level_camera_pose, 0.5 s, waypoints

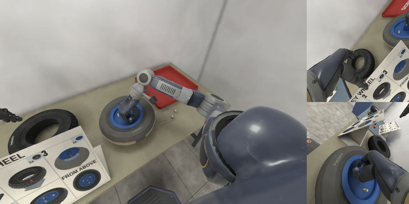R -118 518 350, 0 100 0, -84 0 -54, 4, tips 15 33 124, 15 60 126, 7 44 70, -9 40 62, -21 39 56. L -443 333 167, 0 100 0, 20 -1 -98, 96, tips 15 12 123, 21 -106 124, 4 -106 125, -13 -107 122, -28 -104 102. Base. Camera 1455, 0 74 67, 100 0 0
R470630338500600500416500446004t500500500i500500500m500500500r500500500l500500500 L389583292500600500520499402096t500500500i500500500m500500500r500500500l500500500 B500500500

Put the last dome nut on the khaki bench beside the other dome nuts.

R470623338500600500416500446000t501511496i502487496m500500496r500500496l500501497 L389583292500600500520500402096
